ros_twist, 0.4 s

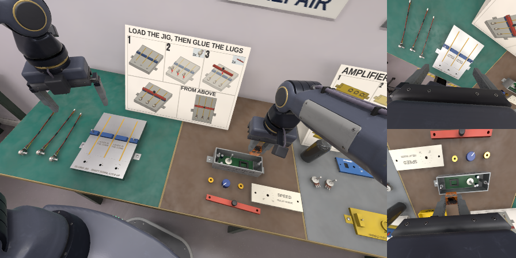R 507 -226 106, 0 0 -100, -22 97 0, 27. L 361 260 203, 0 0 -100, 62 -78 0, 110. Base. Camera 178 -111 575, 54 16 -83, 40 -91 8

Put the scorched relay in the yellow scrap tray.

right_twist: {linear: {x: 0.215, y: -0.073, z: 0.012}, angular: {x: 0.00, y: 0.00, z: 0.00}}
right_gripper: {position: 0.000}
left_twist: {linear: {x: 0.001, y: 0.000, z: 0.000}, angular: {x: 0.00, y: 0.00, z: 0.00}}
left_gripper: {position: 0.110}
cmd_vel: {linear: {x: 0.000, y: 0.000}, angular: {z: 0.000}}
